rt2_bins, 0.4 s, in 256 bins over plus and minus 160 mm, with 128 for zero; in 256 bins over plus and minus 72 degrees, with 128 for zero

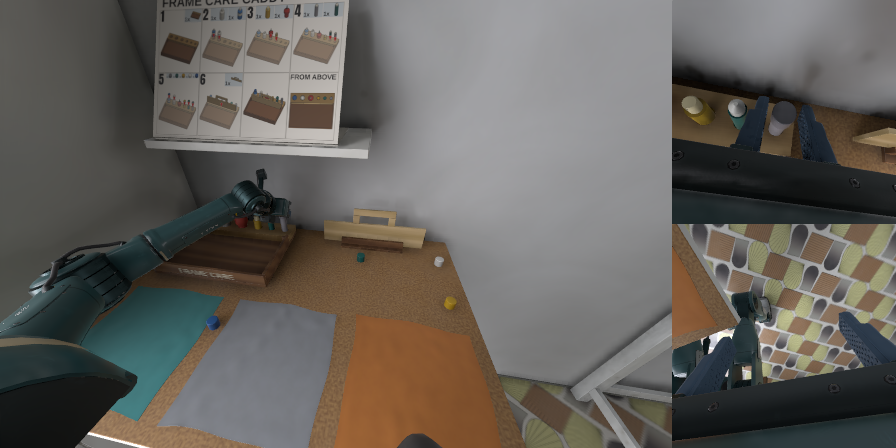R 255 -352 180, 0 1 -100, 0 -100 -1, 110. L 660 390 106, 76 10 -64, 14 -99 0, 33. Base. Head 18 33. Camera 114 27 474, 80 26 -55, 31 -95 0

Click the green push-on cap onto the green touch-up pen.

0 128 128 128 128 128 128 0 111 122 131 128 128 127 180 128 128 128 128 128
